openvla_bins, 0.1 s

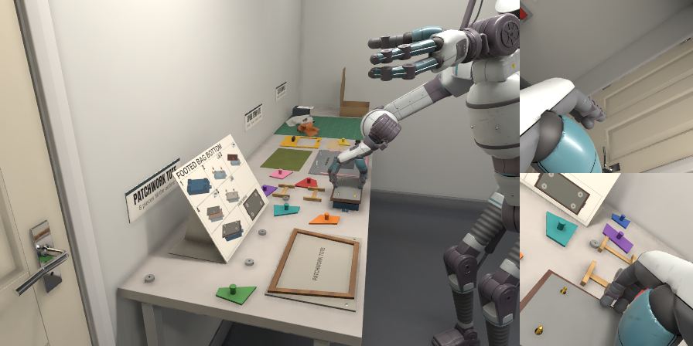R 340 41 1453, 1 93 36, -95 -10 29, 72, tips 20 11 153, 33 102 155, 9 106 155. L 223 -227 708, -97 1 25, 21 -53 82, 119, tips 21 14 152, 30 -130 154, 6 -130 154. Base. Camera 636, -1 -93 -36

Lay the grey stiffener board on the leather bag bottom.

128 128 128 128 128 128 123 128 128 128 128 128 128 128 128 128 128 128 128 128 128 128 255 128 128 128 128 128 128 128 128 128 128 128 128
